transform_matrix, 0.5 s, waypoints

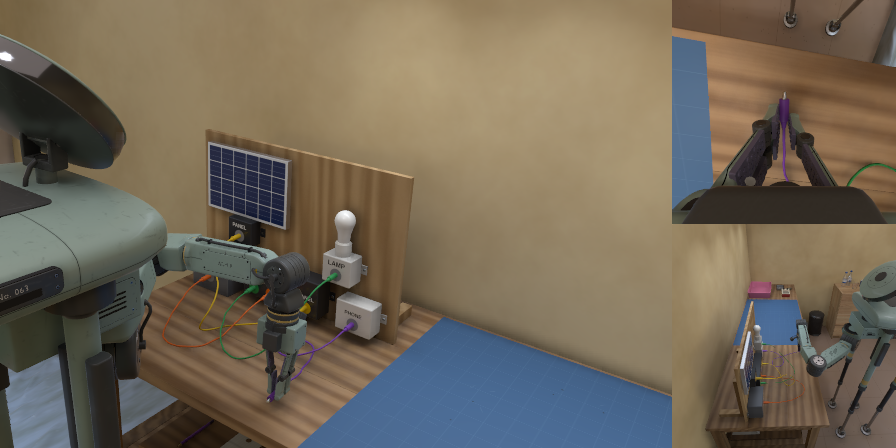R 526 -128 41, -9 -1 -100, -15 99 0, 11. Base. Camera -329 -792 809, 79 50 -36, 56 -83 6
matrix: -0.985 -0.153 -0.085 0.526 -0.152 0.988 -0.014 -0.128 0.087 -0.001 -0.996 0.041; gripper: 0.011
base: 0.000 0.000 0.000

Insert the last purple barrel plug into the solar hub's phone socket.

matrix: -0.801 -0.595 -0.073 0.555 -0.592 0.804 -0.059 -0.057 0.093 -0.004 -0.996 0.080; gripper: 0.000
